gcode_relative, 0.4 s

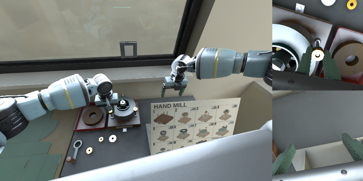R 490 -318 963, -1 -1 -100, -11 -99 1, 98. L 482 55 916, 0 0 -100, 6 100 0, 23. Base. Head -12 45. Camera 105 -17 1436, 69 -15 -71, -21 -98 0

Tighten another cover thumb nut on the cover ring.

T2 G91 G1 X0.4 Y0.7 Z-0.2 A0.2 B0.3 C-36.7 S14.0
